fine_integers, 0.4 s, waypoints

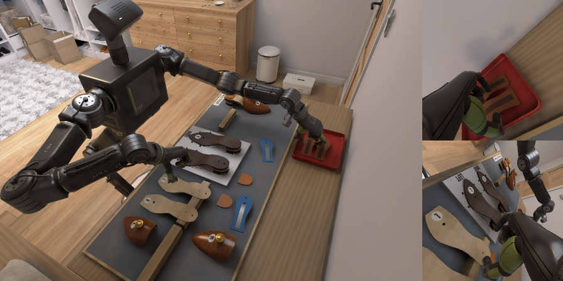R 391 -205 123, 36 0 -93, -5 100 -2, 37, tips 15 11 113, 15 83 114, 6 44 74, -10 40 66, -21 39 59. L 739 212 39, 2 10 -99, -100 -1 -2, 30, tips 17 -16 107, 17 -77 108, 6 -45 64, -10 -42 57, -22 -41 52. Base. Camera 758 -614 775, -37 62 -69, 88 47 -5
39140,-20520,12294,-728,27734,-105,3737,1510,1096,11349,1547,8288,11419,635,4379,7386,-999,3994,6564,-2148,3916,5937,73931,21224,3909,-21717,21478,932,3015,1671,-1560,10710,1670,-7680,10842,604,-4471,6431,-1006,-4183,5710,-2202,-4080,5209,0,0,0

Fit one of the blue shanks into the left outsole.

39145,-20538,12283,-728,27731,-106,3733,1475,1152,11348,1543,8293,11414,637,4380,7397,-1001,3995,6573,-2122,3918,5944,67994,7410,4699,-22453,20806,958,2794,1666,-1668,10662,1570,-7680,10742,602,-4325,7425,-998,-4077,6479,-2172,-3939,5829,-1,0,0
